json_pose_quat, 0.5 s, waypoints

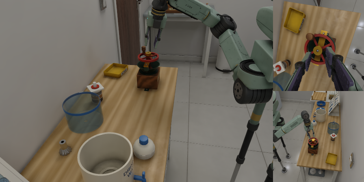R 649 -244 243, 22 -13 -97, -97 -15 -20, 35. Base. Camera 573 771 623, 13 -83 -55, -99 -13 -5
{"arm": {"position": [0.649, -0.244, 0.243], "rotation": [0.023, -0.747, 0.652, -0.130], "gripper": 0.035}, "base": [0.000, 0.000, 0.000]}

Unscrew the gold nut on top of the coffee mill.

{"arm": {"position": [0.665, -0.248, 0.212], "rotation": [0.001, -0.560, 0.828, -0.004]}}
